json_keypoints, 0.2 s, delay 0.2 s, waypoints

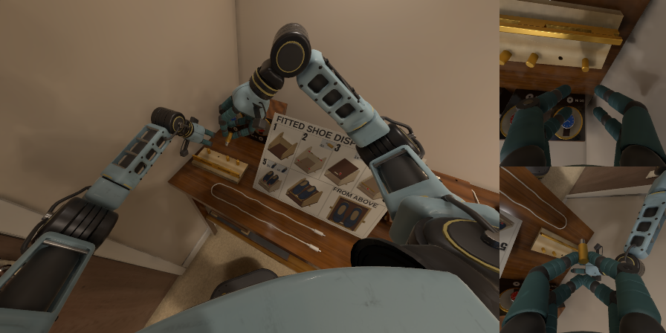R 473 -72 298, 21 52 -83, 6 84 54, 6, tips 19 -10 129, 19 12 130, -19 5 128, -19 -5 128. L 664 7 110, 45 -36 -82, 61 80 -1, 32, tips 19 24 131, 19 -24 131, -19 -24 131, -19 24 131. Base. Camera 127 -23 591, 58 -17 -80, -29 -96 0
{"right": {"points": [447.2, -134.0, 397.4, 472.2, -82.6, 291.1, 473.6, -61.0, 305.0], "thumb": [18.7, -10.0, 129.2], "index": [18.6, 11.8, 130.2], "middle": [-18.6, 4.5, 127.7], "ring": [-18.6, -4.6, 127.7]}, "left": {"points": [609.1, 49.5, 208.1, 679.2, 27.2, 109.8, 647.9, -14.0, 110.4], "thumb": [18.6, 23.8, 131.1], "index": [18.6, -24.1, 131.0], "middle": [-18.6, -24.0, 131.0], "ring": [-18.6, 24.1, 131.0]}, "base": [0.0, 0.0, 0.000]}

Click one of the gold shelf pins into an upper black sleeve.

{"right": {"points": [446.5, -134.8, 396.5, 471.9, -80.2, 292.2, 472.7, -63.5, 303.1], "thumb": [18.6, 20.6, 108.5], "index": [18.6, -33.1, 90.3], "middle": [-18.6, -32.2, 93.8], "ring": [-18.6, 32.2, 93.8]}, "left": {"points": [613.1, 46.3, 192.7, 683.7, 25.2, 94.4, 652.1, -16.3, 94.5], "thumb": [18.6, 24.5, 130.8], "index": [18.6, -23.6, 131.4], "middle": [-18.6, -24.6, 131.4], "ring": [-18.6, 23.6, 131.4]}, "base": [-0.2, -0.1, 0.000]}
